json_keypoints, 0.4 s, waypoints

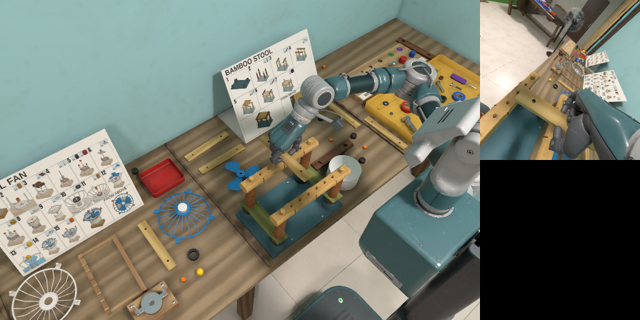R 437 45 266, 1 0 -100, 1 100 0, 14, tips 17 26 106, 18 67 107, 6 43 71, -10 40 63, -20 38 55. Base. Camera -36 583 1181, 48 -37 -80, -61 -79 0
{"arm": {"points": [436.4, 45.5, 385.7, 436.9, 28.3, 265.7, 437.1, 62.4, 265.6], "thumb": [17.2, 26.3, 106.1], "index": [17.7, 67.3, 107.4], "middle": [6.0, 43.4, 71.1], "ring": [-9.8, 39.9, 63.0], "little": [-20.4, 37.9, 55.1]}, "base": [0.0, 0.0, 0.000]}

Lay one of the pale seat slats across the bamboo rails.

{"arm": {"points": [396.6, 101.8, 355.5, 396.8, 91.9, 235.5, 397.2, 111.9, 235.5], "thumb": [17.2, 27.9, 105.0], "index": [17.7, 63.6, 105.5], "middle": [6.0, 43.4, 71.5], "ring": [-9.9, 40.1, 63.6], "little": [-19.8, 37.9, 54.9]}, "base": [-0.5, 0.4, 0.000]}
